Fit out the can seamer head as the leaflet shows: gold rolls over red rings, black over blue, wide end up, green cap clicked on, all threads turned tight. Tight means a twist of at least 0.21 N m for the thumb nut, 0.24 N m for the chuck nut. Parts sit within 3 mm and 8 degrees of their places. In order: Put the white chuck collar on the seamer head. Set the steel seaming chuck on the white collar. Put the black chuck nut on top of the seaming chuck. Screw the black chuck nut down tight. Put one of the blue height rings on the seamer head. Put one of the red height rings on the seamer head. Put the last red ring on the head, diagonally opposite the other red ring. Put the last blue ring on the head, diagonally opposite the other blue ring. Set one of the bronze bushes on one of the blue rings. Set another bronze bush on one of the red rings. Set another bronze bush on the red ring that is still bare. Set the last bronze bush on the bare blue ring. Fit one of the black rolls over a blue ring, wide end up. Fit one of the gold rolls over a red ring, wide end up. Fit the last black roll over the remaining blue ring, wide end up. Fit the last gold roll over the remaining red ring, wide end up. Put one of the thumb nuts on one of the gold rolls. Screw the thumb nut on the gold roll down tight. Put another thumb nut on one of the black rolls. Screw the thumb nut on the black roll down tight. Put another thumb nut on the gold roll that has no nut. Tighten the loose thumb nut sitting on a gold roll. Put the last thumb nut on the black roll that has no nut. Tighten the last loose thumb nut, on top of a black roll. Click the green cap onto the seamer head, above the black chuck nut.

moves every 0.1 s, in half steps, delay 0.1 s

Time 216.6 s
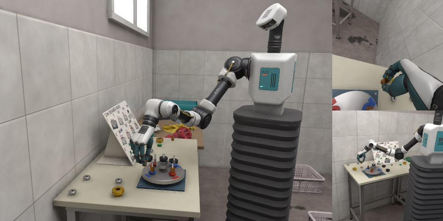C511 R479597491500600500448500415011t515532624i524559626m506557625r490541559l479540553e547569564

B491529428
B492526435
B492524442
B493520451
B494516461
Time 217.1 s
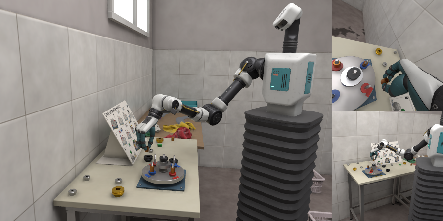C511 R480597529500600500428500431011t515532624i524559626m506557625r490541559l479540553e564569583

B496512471
B497507482
hold
hold
B500500500
